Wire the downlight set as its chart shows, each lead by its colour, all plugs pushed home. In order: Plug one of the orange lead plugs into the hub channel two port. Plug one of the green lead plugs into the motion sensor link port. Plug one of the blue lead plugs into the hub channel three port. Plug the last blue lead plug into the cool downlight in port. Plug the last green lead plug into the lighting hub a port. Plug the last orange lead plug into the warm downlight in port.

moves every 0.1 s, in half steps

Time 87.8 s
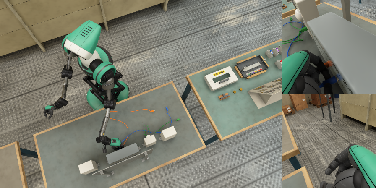C568 R296945375469570436409497541006t515532625i516562625m506544574r490540566l479539559e326940475 L447980312515593466404507474000t515463605i519442609m507455563r490457556l478459551e427951406

Lt499501500i499499500
Lt500502500i500498500
Lt500502500i500498500
Lt500505502i500496500
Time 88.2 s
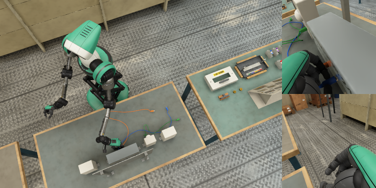C568 R296945375469570436409497541006t515532625i516562625m506544574r490540566l479539559e326940475 L447980312515593466403507475003t514465605i518440609m506455563r490457556l478459551e427951406

Lt500505502i500496500
Lt500502500
Lt500499499
L502496504i499498500
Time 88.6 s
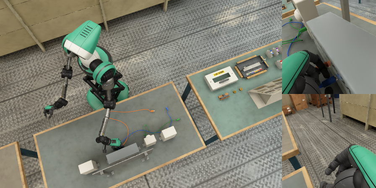C568 R296945375469570436409497541006t515532625i516562625m506544574r490540566l479539559e326940475 L447980312515593466403507475008t514469606i518437608m507455563r490457556l478459551e427951406

L497482508
L492468520
L479456547t501500500m500501503r500501502l500500501
L468452576t502500500i500501500m500500506r500500504l501503503e479530550
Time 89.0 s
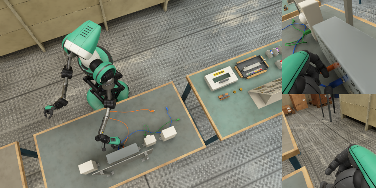C568 R296945375469570436409497541006t515532625i516562625m506544574r490540566l479539559e326940475 L446974317515593466403506475007t514468606i517436608m507456564r490457557l478459551e427953409

L460450591t502501500m500500506r500501504l501502505e454532563
L463454589t502501500m500500506r500501503l501501503e458526558
L476470558m500501505r500503504l500500502e478514536
L492490523m500500504r500502505l500500502
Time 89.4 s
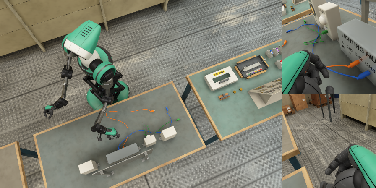C568 R296945375469570436409497541006t515532625i516562625m506544574r490540566l479539559e326940475 L439965333515593465403506475007t517469606i518437608m507457572r490459562l478461555e420958420

Lr500501503
Lt501500500r500500502l501500502
L502502495499498498500l501500502
L513518473491494496500r500500501
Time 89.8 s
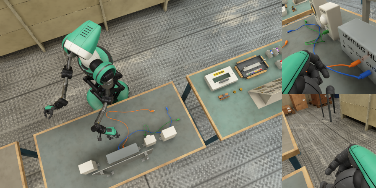C568 R296945375469570436409497541006t515532625i516562625m506544574r490540566l479539559e326940475 L439965333515593466404507474008t517469606i518437608m507456574r490460565l479461558e420958419

L524538447481488494500m500500501l500500502
L531550430476482492500l500500501
L531550430476482492500
L522538452484490495500
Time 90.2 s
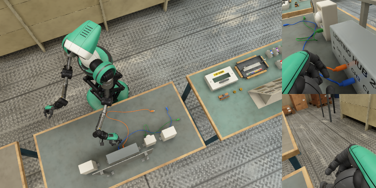C568 R296945375469570436409497541006t515532625i516562625m506544574r490540566l479539559e326940475 L445974320525586456407507463007t518469606i518437608m507456574r490460566l479461560e420956414

L511524478
L505518493
L503516496
L501512497
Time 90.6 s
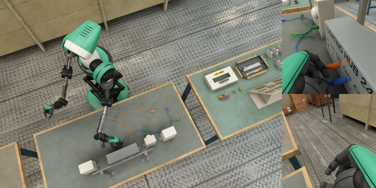C568 R296945375469570436409497541006t515532625i516562625m506544574r490540566l479539559e326940475 L446979316526585453408507462007t518469606i518437608m507456574r490460566l479461560e420955413

hold
hold
hold
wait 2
L500500500
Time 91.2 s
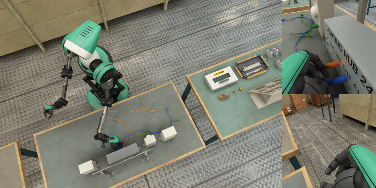C568 R296945375469570436409497541006t515532625i516562625m506544574r490540566l479539559e326940475 L446979316526585453408507462007t518469606i518437608m507456574r490460566l479461560e420955413

L502502499t500498500i501503499
Lt500495501i501506500
L500500500
Lt500497500i500505500
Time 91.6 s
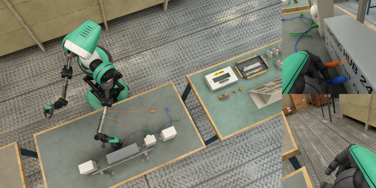C568 R296945375469570436409497541006t515532625i516562625m506544574r490540566l479539559e326940475 L446980316526584453408507462001t518465607i518442609m507456574r490460566l479461560e420955413

Lt500503500i501506500
hold
Li501506499
Li500503499
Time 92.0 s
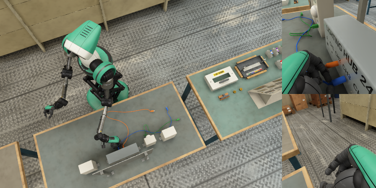C568 R296945375469570436409497541006t515532625i516562625m506544574r490540566l479539559e326940475 L446980316526585453408507462002t518468607i519447609m507456574r490460566l479461560e420955413

Lt500496498i500503498m500500499
Lt501492497i501506496m500500497r500500498l500500498
Lt501489495i502510494r500500497l501500497
Lt501489494m500500497r500500497
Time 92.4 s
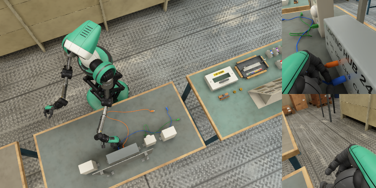C568 R296945375469570436409497541006t515532625i516562625m506544574r490540566l479539559e326940475 L446980316526584453408507462001t518467607i519446609m507456572r490460564l479461557e420955413

Li502511493m500500497r500500497l501499497
Lt501489494m500500497r500500497
Lm500500497r500500497l500500498
Li501512492m500500497r500500497l500500498
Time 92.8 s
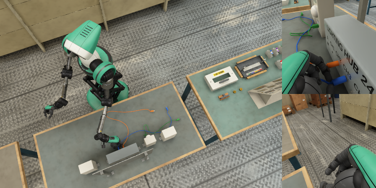C568 R296945375469570436409497541006t515532625i516562625m506544574r490540566l479539559e326940475 L446980316526585453408507462001t518467607i520446610m507456568r490460560l479460554e420955413

hold
Lm500500497r500499498l500499498
L501498497
L502496495m500500497r500499498l500499498
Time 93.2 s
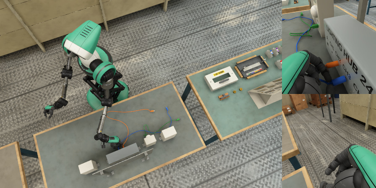C568 R296945375469570436409497541006t515532625i516562625m506544574r490540566l479539559e326940475 L446980316526585453408507462001t517467607i519446609m507456565r490460558l479459552e420955413

L504496491
L505496488
Lm500499499r499499499l500499500
hold
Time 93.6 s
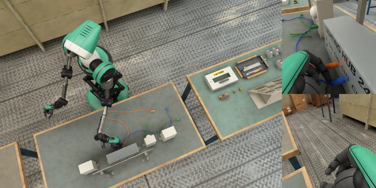C568 R296945375469570436409497541006t515532625i516562625m506544574r490540566l479539559e326940475 L447979316526585453408507462001t516466607i519446609m507455563r490459556l478458551e420954412

L503498492
Lr500498499
hold
L501500497
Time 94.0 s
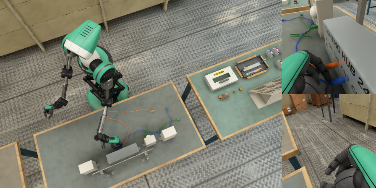C568 R296945375469570436409497541006t515532625i516562625m506544574r490540566l479539559e326940475 L447979315526585453408507462001t516466607i519446609m507455562r490457556l478458551e420954412

L500500500t502492496i501509495
Lt500497498i500503498
Lt500501500i500499500r500501500
L500500500t500502500i500498500
